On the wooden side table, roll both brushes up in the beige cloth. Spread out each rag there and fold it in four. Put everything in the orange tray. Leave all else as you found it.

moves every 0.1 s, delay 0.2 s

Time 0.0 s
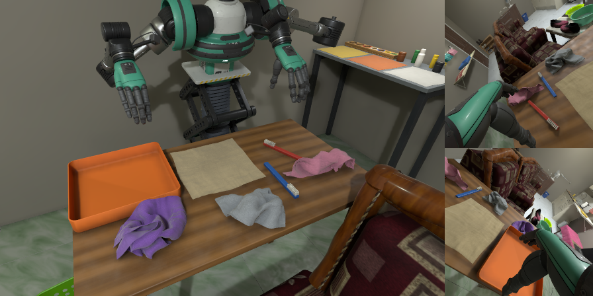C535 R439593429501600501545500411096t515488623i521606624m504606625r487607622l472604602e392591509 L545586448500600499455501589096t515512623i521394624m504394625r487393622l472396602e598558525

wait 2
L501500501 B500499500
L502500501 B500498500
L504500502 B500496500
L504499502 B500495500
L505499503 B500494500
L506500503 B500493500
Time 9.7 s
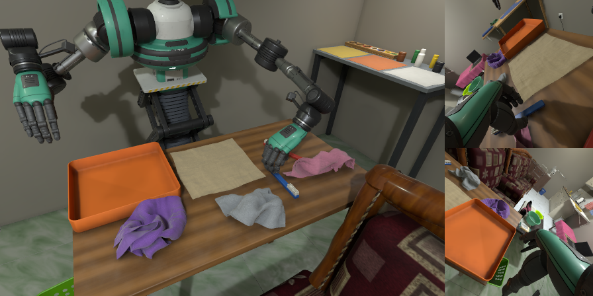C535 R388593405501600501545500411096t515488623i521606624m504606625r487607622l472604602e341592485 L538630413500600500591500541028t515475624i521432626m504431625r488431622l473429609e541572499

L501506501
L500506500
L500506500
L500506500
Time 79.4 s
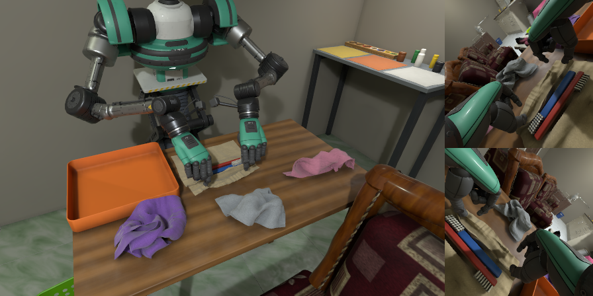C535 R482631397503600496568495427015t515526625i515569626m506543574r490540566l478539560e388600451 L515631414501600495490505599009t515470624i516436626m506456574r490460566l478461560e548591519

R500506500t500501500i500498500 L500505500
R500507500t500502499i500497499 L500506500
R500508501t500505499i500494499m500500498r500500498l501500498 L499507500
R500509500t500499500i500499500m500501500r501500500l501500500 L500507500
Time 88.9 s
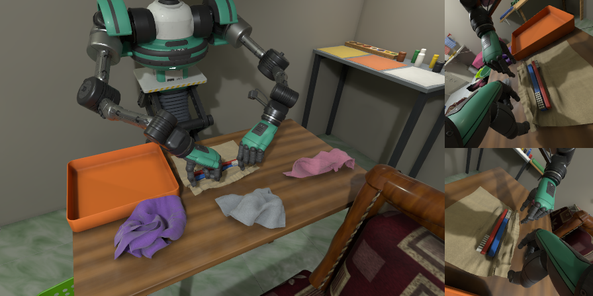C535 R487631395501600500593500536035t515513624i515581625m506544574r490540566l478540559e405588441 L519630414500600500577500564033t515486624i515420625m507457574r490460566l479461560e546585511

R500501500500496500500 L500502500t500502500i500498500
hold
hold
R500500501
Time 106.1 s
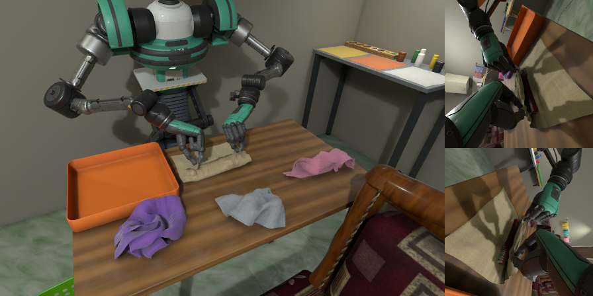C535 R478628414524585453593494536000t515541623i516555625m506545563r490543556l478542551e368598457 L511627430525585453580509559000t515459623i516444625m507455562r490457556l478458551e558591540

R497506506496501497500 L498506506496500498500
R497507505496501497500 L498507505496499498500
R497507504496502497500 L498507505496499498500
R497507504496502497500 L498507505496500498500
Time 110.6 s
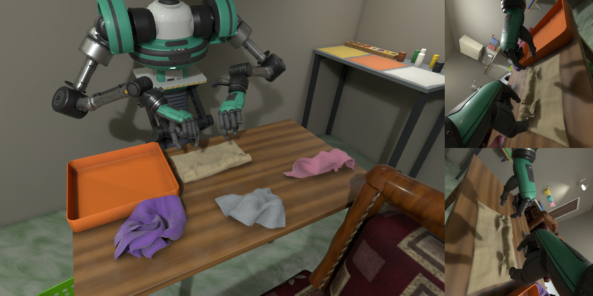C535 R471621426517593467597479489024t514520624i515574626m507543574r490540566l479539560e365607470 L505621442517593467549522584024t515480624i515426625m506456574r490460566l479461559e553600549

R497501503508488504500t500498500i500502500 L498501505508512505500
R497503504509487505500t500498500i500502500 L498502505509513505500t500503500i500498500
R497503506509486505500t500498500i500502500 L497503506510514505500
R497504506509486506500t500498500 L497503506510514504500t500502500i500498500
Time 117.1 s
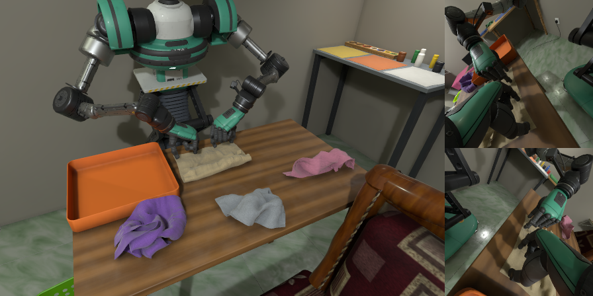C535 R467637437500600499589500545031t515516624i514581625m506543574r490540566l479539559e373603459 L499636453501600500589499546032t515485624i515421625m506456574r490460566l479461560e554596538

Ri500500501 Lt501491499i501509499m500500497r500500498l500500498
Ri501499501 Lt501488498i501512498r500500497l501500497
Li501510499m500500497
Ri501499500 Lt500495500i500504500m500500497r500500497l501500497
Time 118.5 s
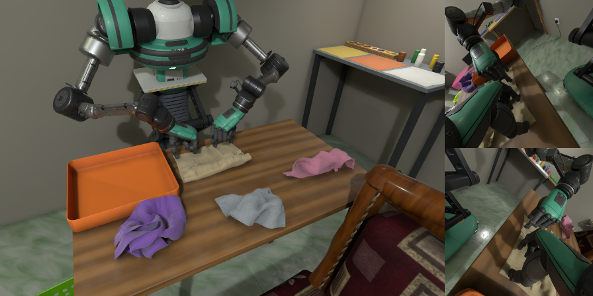C535 R467637437500600499589500545030t515516624i515578625m506543574r490540566l479539559e373603459 L499636453501600500589500546030t515484625i515421625m506457574r490460566l479461559e554596538

Rt501512498i501488498l501500497
Rt501511498i501489498m500500497r500500497l501501497 Lt500498500i500503500
Rt500505500i500495500m500500497r500500497l501501498 Lt501495500i501504500m500500499r500500499
Rt499493502i499507502m500500499r500500499l500500499 Lt501491499i501509499m500500497r500500497l500499498
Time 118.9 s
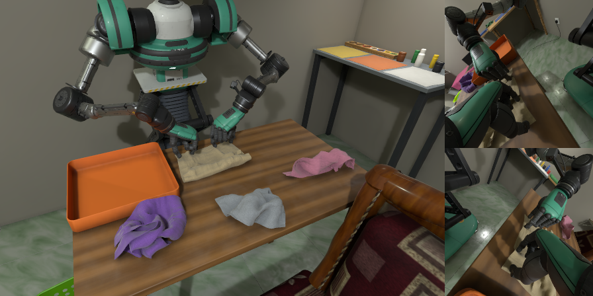C535 R467637437500600499589500545015t516526623i516568624m506544571r490540563l479539557e373603459 L499636453501600500589500546030t515484625i514421625m506457574r490460566l479461559e554596538

Rt499490502i499510502m500500502r500500502l500500502 Lt501487498i501512498l501500497
Ri499510501r500499503l500500502 Lt500491499i500508499m500500497r500500497l501500497
Ri499507501m500500504r500500502l500500502 Lt500496500i500503500m500500497r500500497l501500497
Ri499506501r500500502l500500502 Lt499510501i499492501m500500502r500500502l500500502
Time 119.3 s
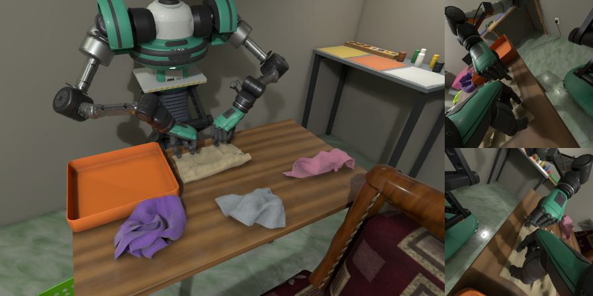C535 R467637437500600499589500545022t515521625i515572625m507543571r491540563l479540557e373603458 L499636453501600500589499546012t516472623i516433624m506457571r490460563l479461557e554596538

R500500500 Lm500500502r500500502
Rt500503500i500498500l500499502 Lt500502501i500497501m500500504r500500504l500500504
Rt500506499i500495499l500499500 Lt500493499i500505500l500500501
Rt500510498i501490498m500500498r499501498l500500498 Lt501487498i501511499m500500499r500499498l500499498
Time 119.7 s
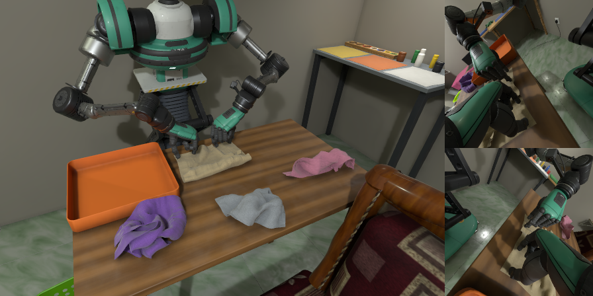C535 R467637437500600499589500545024t515520625i515576626m507543574r491540565l479540559e373603458 L499636453501600500589499546023t515479624i515427625m507457572r490460565l479461559e554596538

Rt501512498i502487498m500500497r500500497 Lt501487498i501512498m500500497r500500497l501500497
Rt501506499i501494499m500500497r500500497l501501497 Lt501491498i501509498m500500497r500500497l501500497
Rt500506499i500494499m500500497r500500497 Lt500494499i501506499m500500497r500500497l501500498
Rt499493502i498505502m500500502r500500502l500499503 Lt499509502i499494502m500500502r500500502l500500502
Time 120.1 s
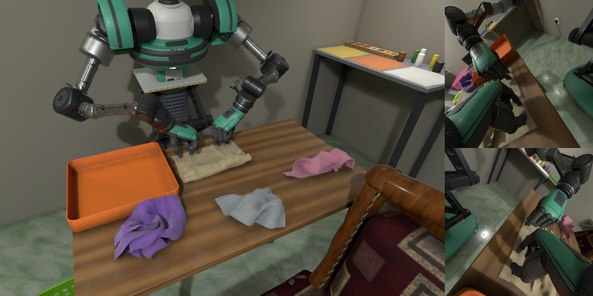C535 R467637437500600499589500545007t516532623i516564624m507543571r490540563l479540557e373603458 L499636453501600500589499546002t516465622i516439623m507457571r490460563l479461556e554596538

Ri499505502r500500502l500499503 Lr500499504l500500502
Rm500500502 Lm499499503
Ri500504500m499500502r500500502l500500501 Li499497501m500500502r500500502l500500502
Rt500504499i500498499 Lt500497500i500501500m500500502
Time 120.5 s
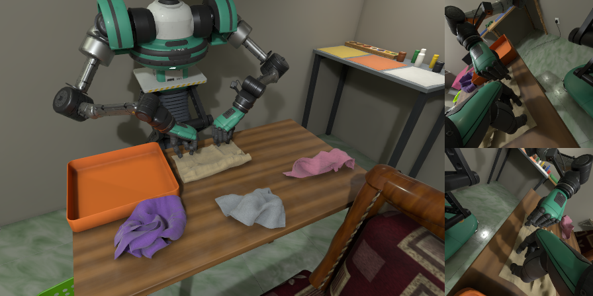C535 R467637437500600499589500545014t515526625i515567625m507543572r490540564l479539559e373603458 L499636453501600500589499546012t515473624i515434625m506457572r490459565l479461558e554596538

Rt501509498i501493498m500501500r500501500l500500499 Lt500492499i500505499m500500501r500500499l500500501
Rt501513497i501488497m500500497r500500497l501500497 Lt501488497i501509497m500500497r500500497l500500498
Rt501511498i501490498 Lt501488497i501511497
Rm500500497r500500497l501501497 Lm500500497r500500497l501500497
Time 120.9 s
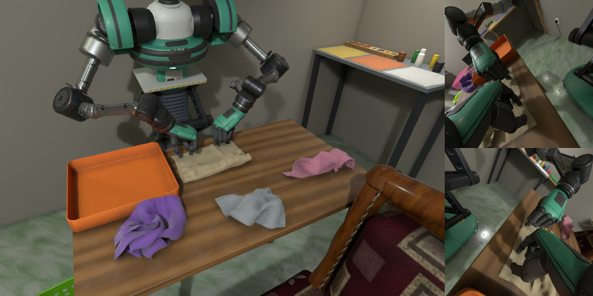C535 R467637437500600499589500545004t515533623i516561624m506544572r490540564l479539558e373603458 L499636453501600500589499546004t515466623i516438624m506457573r490460565l479461559e554596538

Rt499493502i498507502m500500503r500500503l500500503 Lt499507502i499494502m500500503r500500502l500500502
Rt499494502i499506502l500500503 Lt499508502i499493502
Rt499492502i499506502m500500502r500500502l500500502 Lt499508502i499494502m500500502l500500502
Rt500497501m500500501r500500501l500500501 Lt500503501m500500501l500500501
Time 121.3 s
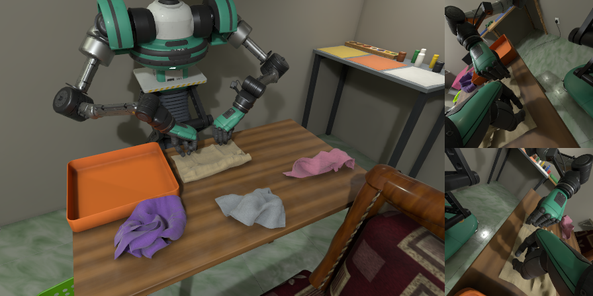C535 R467637437500600499589500545004t515533624i516562624m506543573r491540565l479539559e373603458 L499636453501600500589499546003t515466623i516439624m507457573r491460565l479461559e554596538

Rt500499501i500500501 Lt500501501i500500501
Rt500505499i500498499 Lt500496500i500501500
Rt501510497i501494498m500500498r499501498l500500498 Lt501491498i501506498m500500498r500500498l500500498
Rt501512497i501492498m500500497r500500497 Lt501488497i501510497m500500497r500500497l501500497
Rm500500497r500500497l501500497 Lm500500497
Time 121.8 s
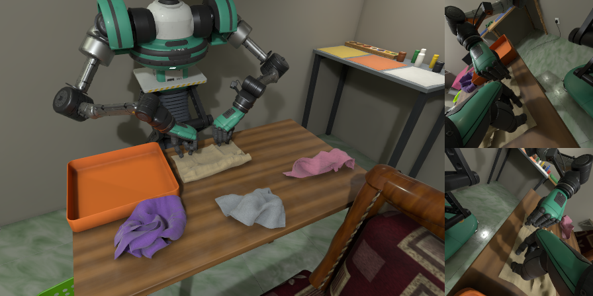C535 R467637437500600499589500545004t515533624i516561625m506543574r491540566l479539560e373603458 L499636453501600500589499546004t515467624i516439625m507457574r491460566l479461560e554596538

Rt500505499i500495499m500500497r500500497l501501497 Lm500500497r500500497l501499497
Rt499492502i499506502m500500503r500500503l500500502 Lt499507502i499493502m500500503r499500503l500500503
Ri499505502m500500502r500501503l500500502 Li499494502m500500502r499500502l500500502
Li499495502r500499503
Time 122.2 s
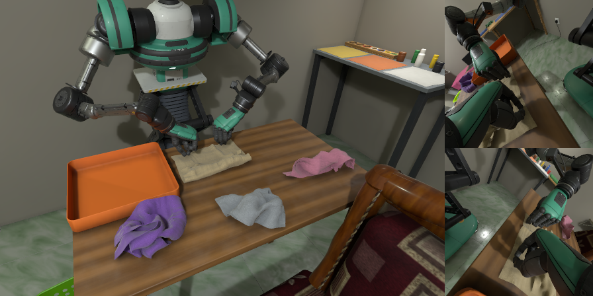C535 R467637437500600499589500545000t516542622i516555623m506543570r490540562l479540556e373603458 L499636453501600500589499546000t516459622i517446623m507457570r491460562l479460556e554596538

Rm500501502r500500501l500500501 Lt500503501m499500501r500500502l500500501
Lr500500501
R500499500t500497501i499504501 L501498500t500504500i499496500
R500495500 L502494501t500503500
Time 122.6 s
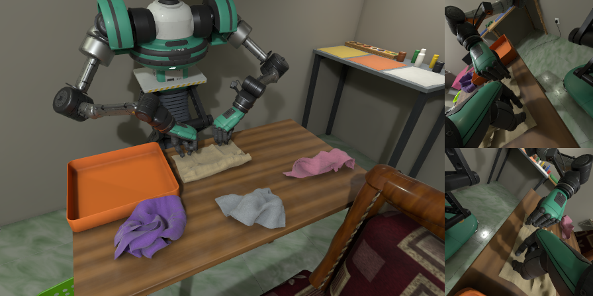C535 R467637437500600499589500545002t515534624i516559625m506544573r490540566l479539559e373603458 L499636453501600500589499546002t515466624i516441625m506457573r490460566l479461559e554596538

R500492500t500496500i499506500 L503490502t500504500i499495500
R500490500t500497500i500503500 L503489502t500503500
R500491500t500497500 L504490502t500504500i500496500
R500492500t500497500i500501500 L506492503
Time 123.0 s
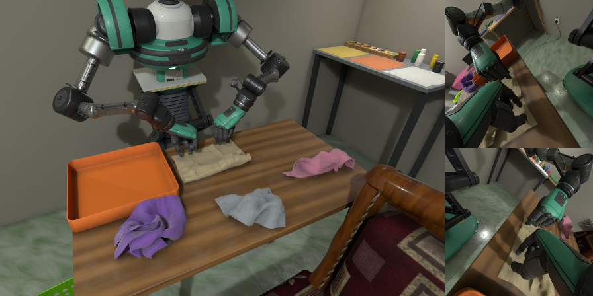C535 R467635437500600499589500545007t515532624i515563626m506544575r490540566l479539559e373602458 L499634453501600500589499546007t515469624i515438625m506457574r490460566l479461559e554596538

R501494500t501496500i500503499 L507494504t500503500i500497500
R501494500 L508495504
R501495501t500497500i500503500 L508495504t500503500i499497500
R501496501t500498500i500503500 L508496504
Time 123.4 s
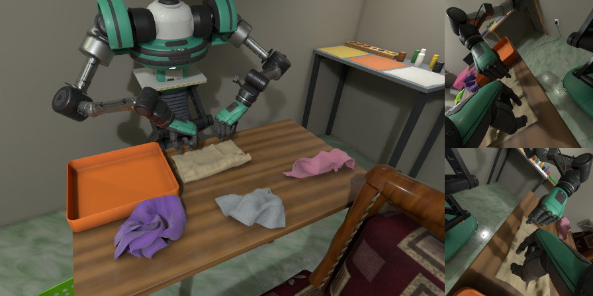C535 R467632437500600499589500545013t515527624i515566625m506544575r490540566l479539559e374602457 L502631454501600500589499546013t515473624i515434625m506457574r490460566l479461559e556594539

R501498501 L505498503i500498500
hold
L501500501
hold
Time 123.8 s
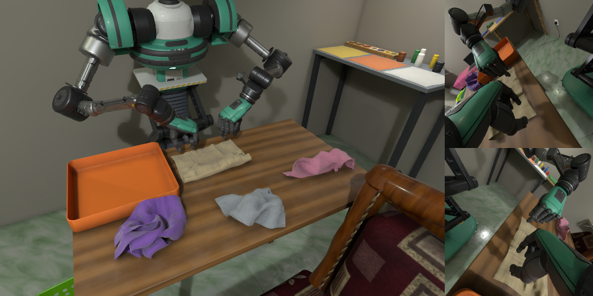C535 R468631437500600499589500545017t515525624i515569625m506544575r490540566l479539559e374602457 L505630455501600500589500546016t515475624i515431625m506457574r490460566l479461559e557593541

hold
hold
Lt500504501i500495501m500500503r500500501
Lt500514502i500486502m499496520r500504509l501501504
Lt500526501i502474501m498475542r498491538l501502522
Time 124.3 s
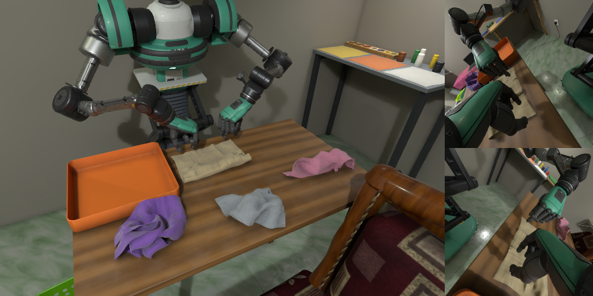C535 R468631437500600499589500545017t515525624i515570625m506544575r490540566l479539559e374602457 L505630456501600500589499546017t515476624i516430625m506457575r490460566l479461559e557593541

Lt501531498i503473499m498451545r495457554l497480544
Lt501524497i502479497m499443529r497439544l493444541
Li504488497m500465509r498447518l491440521
Lm500481501r502471500l495456499
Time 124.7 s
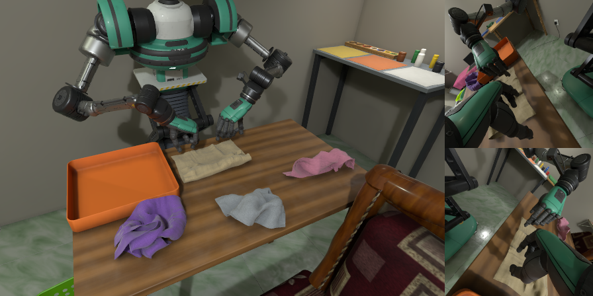C535 R468631437500600499589500545017t515525624i515570625m506544575r490540566l479539559e374602457 L505630456501600500589499546086t515508624i518399626m504413625r486425622l476442605e557593541

Lr501486497l499481494
Lm500495500
Rt500496501i500504502m500499503r500500501 Ll501497498
Rt500486502i500515502m499502518r499498511l501499504 Lr500499500
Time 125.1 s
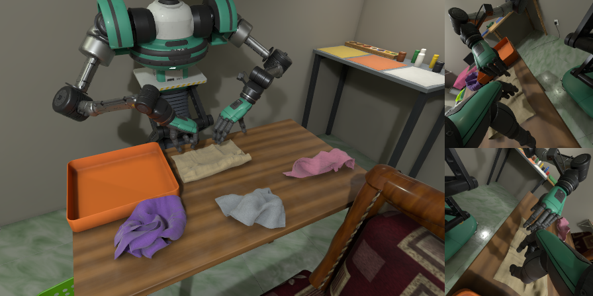C535 R468631437500600499589500545017t515525624i515570625m506544575r490540566l479539559e374602457 L505630456501600500589499546096t515512623i521394624m504395626r487395622l471398603e557593541

Rt500474501i503525501m497523541r498508536l501499523
Rt500469498i503526499m497548546r495541553l497521545
Rt500476497i505519498m499558530r498565542l491554542
Ri504512497m500536509r499557518l492559521
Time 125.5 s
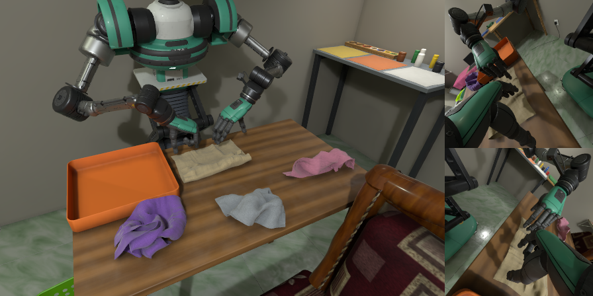C535 R468631437500600499589500545063t515501626i517594627m504564616r489548604l479539585e374602457 L505630456501600500589499546096t515512623i521394624m504394625r487393621l473398604e557593541

Rm501520500r502525502l496543498
Ri501503499r501511498l501516494
Rr500505499l501508496
Rt500502501i500501500m500499500r500502499l500501500 Lt500497501i500503501m500503500r500503500l499499500
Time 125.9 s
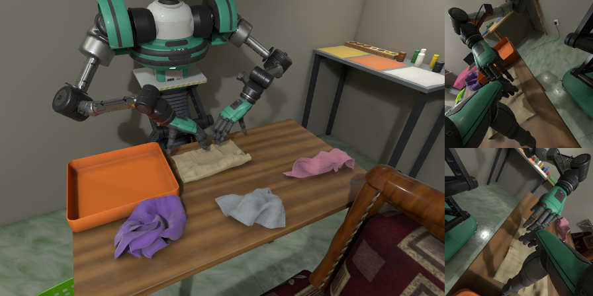C535 R468631437500600499589500545096t515488623i521603625m504605626r488602622l472599605e374602457 L505630456501600500589499546096t515512623i521394624m504394625r487393621l473398604e557593541

hold
Rt500505502i500498501r500497500l499500500 L499500500t500495501i500505501m500502500l500501501
R500500500t500502501r500497500l500499500 L499500499t500496501i500504501r500503500
R500500499501500499500t500506502i500496501m500498500r500494500l500498501 L498500499500500501500t500492502i500505501m500501500r500506500l500504502
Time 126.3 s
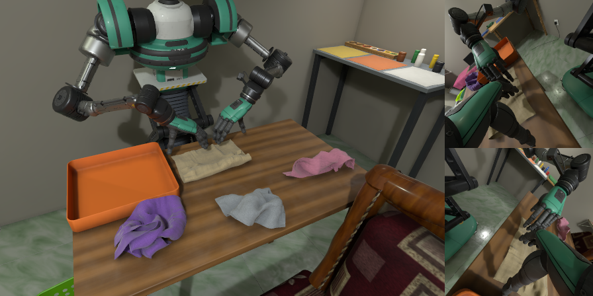C535 R468631437500600499589500545096t515490624i521604625m504604625r488604622l472601604e374602457 L505630456501600500589499546096t515510624i521396625m504396625r487396621l472398603e557593541

Rt500504500i500498500m500496500r500496500 L498500498t499497500i500503500m500505500r500505500l500502501
Rt500504500m500495500r500495500l500498501 L498500498499500501500t499496500i500505500r500505500l500503501
R500501500t500502500m500495500r500496500 L497500498m500505500r500503500
Rt500503500i500501499m500495500r500495500l500497501 L497501499t500498499i500505500m500505500r500505500l500502501
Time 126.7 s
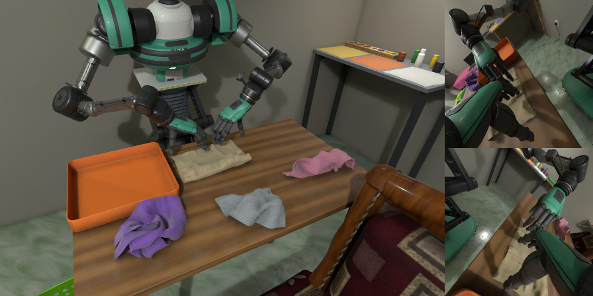C535 R468631437501600500589499545088t515496625i521596627m504601625r488599621l472597606e374602457 L504630455500600500589500546087t515503625i521402626m504399625r487401621l472403606e557593541

R500501500t500504500i500497498m500495500r500496500l500498501 L496501498500500501500t500497500m500505500r500504500
R500501499501500499500m500495500r500495500l500497501 L496501498t500497500i500505500m500505500r500505500l499502501
Rt500503500i500510498m500495500 L496502498t500495500m500505500r500504500
R500502500t500503500m500495500r499495500l500496501 L496502498i500505500m500505500r500505500l500504501
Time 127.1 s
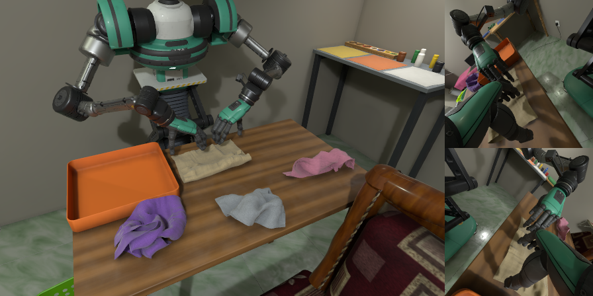C535 R468631437501600501589499545078t515500625i521592626m504594625r488593621l473593608e374602457 L503630454498600499589502546077t515500625i521408625m504406625r488407621l472406608e556594540

R500503501t500503500m500495500l500497501 L495504497t500496500m500505500
R500506500t500503500m500495500r500495500l500496501 L494506496t500496500i500505500m500505500r500505500l500504500
R500507500t500503500m500495500 L493507496t500496500m500505500
R500508500t500503500l500498500 L493507496t500496500
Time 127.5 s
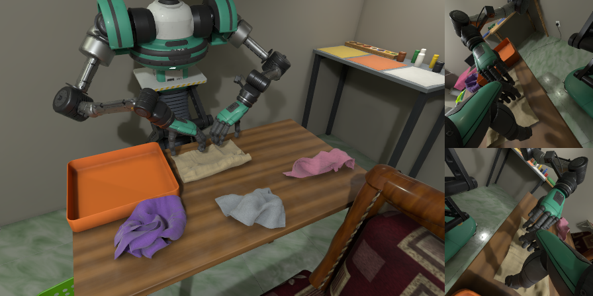C535 R468633437502600501589498545077t515503625i521603625m504588625r487587621l473589609e374602457 L501632453499600499589502546067t515495625i521414625m504412625r488413621l472411609e555595538

Rt500503500 L496505498t500497500i500502500m500501500
Rt500503500 Lt500499500i501500500m500501500
Rt500503500 L500500500i500499500
Rt500501500i501500500m500499500r500504500l500504500 Li500499500
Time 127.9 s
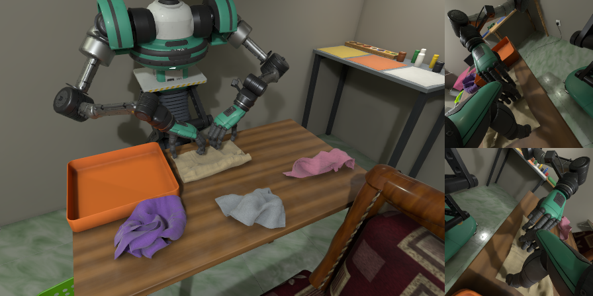C535 R468635437502600501589498545071t515507625i521602625m504585625r488585621l473587609e374603458 L499634452499600499589502546060t515491625i521416625m504415625r488415621l472413609e554596537

R499500500t500505500i500497501m500498500r500503500
Rt500501500i500497500m499500500r500499500l500499500
Ri500492500
Ri500491499m500501500
Ri500491500
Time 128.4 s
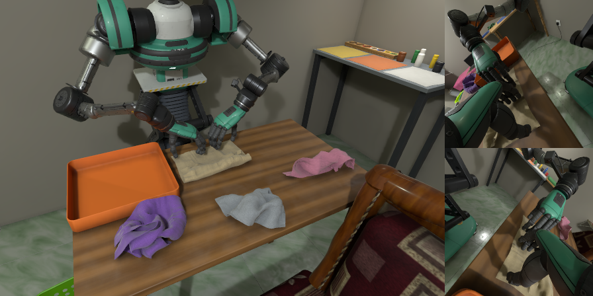C535 R468635437502600501589498545066t515510625i521598626m504584625r488587621l473588609e374603458 L499634452499600499589502546060t515491625i521415625m504416625r488415621l472413609e554596537

Rt500499500i500495500
Rt500504500i500502500m500499500l500501500
R500500500t500499500i500498500m500501500
R500501501r500501500 L499501500
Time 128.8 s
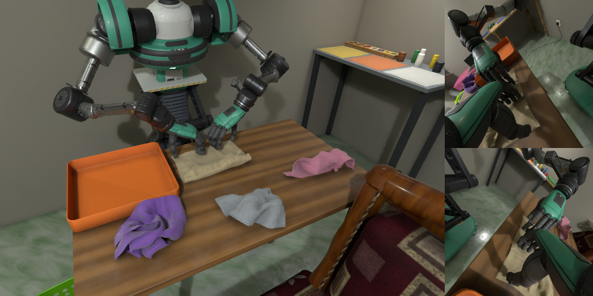C535 R468635437502600501589498545061t515511625i521590626m504584625r488585621l472588609e374603458 L499634452499600499589502546060t515491625i521415625m504416625r488415621l472413609e554596537

R500502501m500502500 L499502500
R499503501t500498500r500502500l500501500 L498502501500501500500
R499502501 L498502501
R499502501
hold
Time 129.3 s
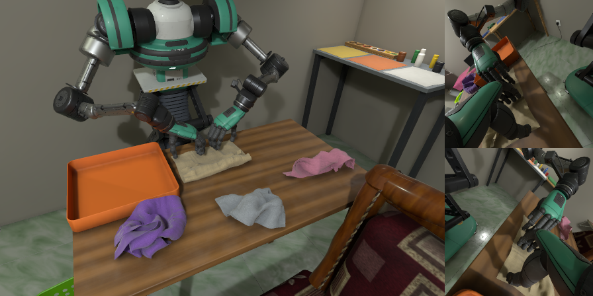C535 R468636437502600501589498545063t515508625i521587626m504586625r488586622l472589609e373603459 L498635452499600499589502545060t515491625i521415625m504416625r488415621l472413609e553596537

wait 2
L500500500
R500501500 L500501500
L500502500
R500502501 L500503500
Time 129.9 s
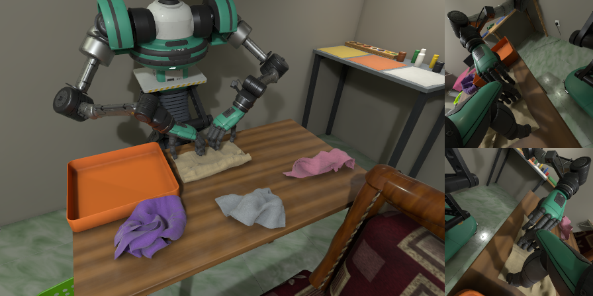C535 R467636437502600501589498545063t515508625i521587626m504586625r488587621l472589609e373603459 L498635452499600499589502545060t515491625i521415625m504416625r488415621l472413609e553597537

R500502500 L500503500
R500503500i500502500r500498500l500498500 L500502500
Rt500505500i500499500m500498500r500495500l500495500 L500502500
R500502500t500509500i500497500m500497500 L500503500
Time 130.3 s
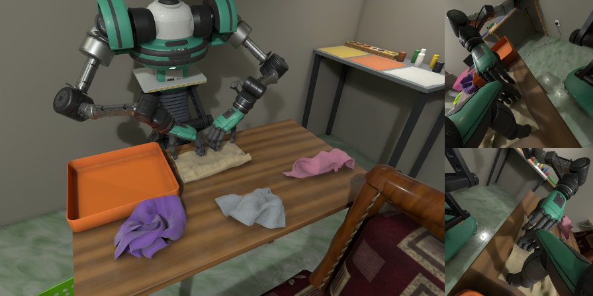C535 R468637437502600501589498545064t515508625i521587626m504586625r488587621l472589609e373603459 L498636452499600499589502545060t515491625i521415625m504416625r488415621l472413609e553597537

R500502500500500500500t501511500i500495500 Lt500499500i500501500r500504500l500504500
Rt501511499i500495499m500497499r500498500l500498500 Lt501494500i500503500m500502500r500506500l500506500
Rt501509499i500495499m500496499r500496500l500497500 L501502500t501489500i500505500m500503500
Rt500506499m500495499r500494500l500495500 Lt501487499i500506499m500504499r500503500
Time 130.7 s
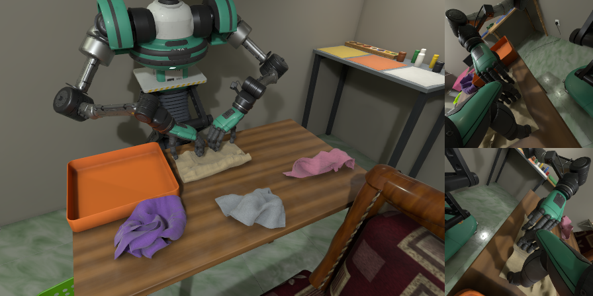C535 R467637437501600500589499545055t515513625i521584626m504583625r488582622l472584609e373603459 L498636452499600499589501545061t515492624i521416625m504416625r488417621l472416609e553597537

R500501500t500502500i500498500m500497500r500496500 Lt501487499i500506500m500504500r500503500l500502500
Rt500498500i500500501m500500501r500501500l500501500 L500501500t500490499i500505500m500505500r500505500l500504500
Rt500494501i500502501m500503501r500505500l501504500 Lt500495500i500504500m500505500r500506500l500506500
Rt500493500i500502500m500503500r500505500l501504500 L500502500t500499500r500506500l500506500
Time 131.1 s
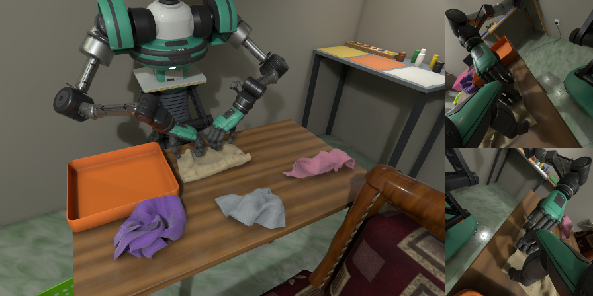C535 R468637437501600500589499545046t515519624i521580625m504579624r488577622l472579609e373603459 L498636452499600499589501545046t515482624i521422625m504420625r488421621l472419609e553597537

Rt500493500l500503500 Li500502500m500504500r500505500l500505500
Rt500494500l500502500 Lr500504500l500504500
R500502500t500495500m500501500r500501500 Lt500502500
Lt500502501r500502500
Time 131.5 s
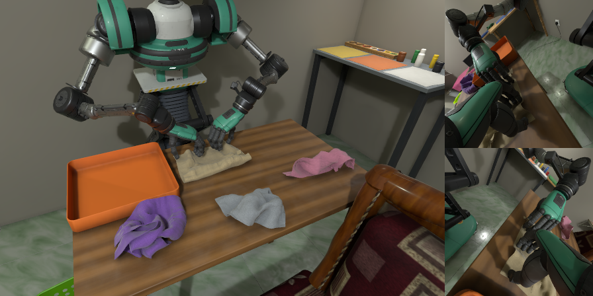C535 R468637437502600500589498545054t515513624i521582625m504582625r488582622l473584609e373603459 L498636452499600499589501545037t515477623i521426625m504425625r488429621l472427609e553597537

Rt500503500i500499500r500496500l500495500 Lr500500501
Rt500508500i500497500m500498500r500494500l500494500 Lt500504501i500498500m500498500r500496500l500496501
Rt501513499i500494500m500497500 Lt500507500i500495500m500496500r500491500l500491501
Rt501513499 Lt500508500i500495500m500495500r500491500l501491500
Rt501510499i500495500m500497500r500498500l500498500 Lt500508500
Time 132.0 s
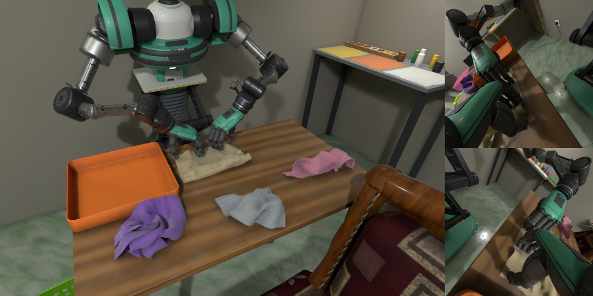C535 R467637437501600500589499545053t515513624i521581625m504581625r488578622l473580609e373603459 L498636452499600499589502545038t515478624i521426625m504425625r488429622l472426609e553597537

Rt500504500i500496500m500497500r500496500l500496500 Lt500507501r500497500
R499502500t500500501m500497500r500496500l500495500 Lt500506501l500499500
Rm500497500r500496500 Lt500506501
Rt500498501m500499500r500498500 Lt500499500i500501500r500504500l500504500
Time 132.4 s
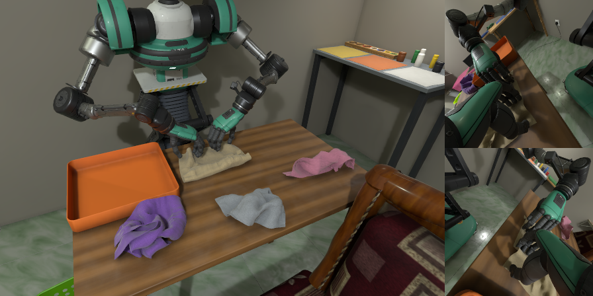C535 R468637437502600501589498545038t516524623i521577625m504577625r488574622l472576609e373603459 L498636452499600499589502545047t515484624i521422625m504421625r488421622l473419609e553597537

Rt500494500i500501500m500501500r500502500l500502500 Lt500492500i500503500m500502500r500506500l500506500
Rt500491501i500502500m500502501r500506500l500506500 Lt501488499i500505500m500503500
Rt500491501i500503500m500502500r500507500l500507500 Lt501487499i500505500
Rt500492501i500503500 L500501500i500504500m500503500r500503500l500502500
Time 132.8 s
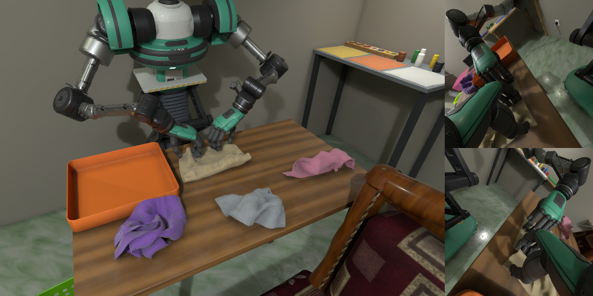C535 R468637437502600500589498545038t515523624i521575625m504576625r488573622l472575609e373603459 L498636452499600499589501545045t515483624i521423625m504422625r488425622l473423609e553597537

Rt500492500 L499501500t500496500i500503500m500503500r500504500l500504500
Rt500492500m500501500 L500502500m500503500r500504500l500504500
Rt500493500 Lt499501500r500504500l500504500
R500501500 Li500501500m500502500l500503500
